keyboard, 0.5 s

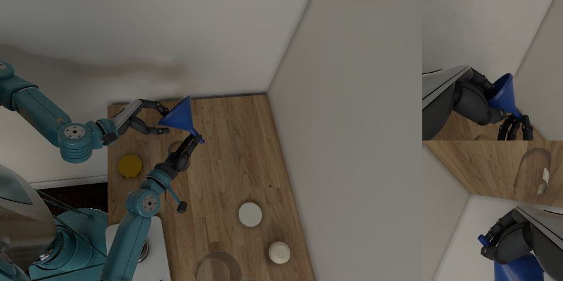R 35 753 354, 60 -48 65, 1 81 59, 11, tips 15 33 124, 21 58 125, 4 59 125. L -50 700 372, 88 47 -2, -5 6 -100, 26, tips 16 -26 125, 21 -67 125, 4 -67 126. Camera 993, 9 90 42, 100 -10 0

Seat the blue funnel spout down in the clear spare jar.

R> x11 L> x12 thumb -1 -6 -1 index 0 4 1 middle 0 7 -1
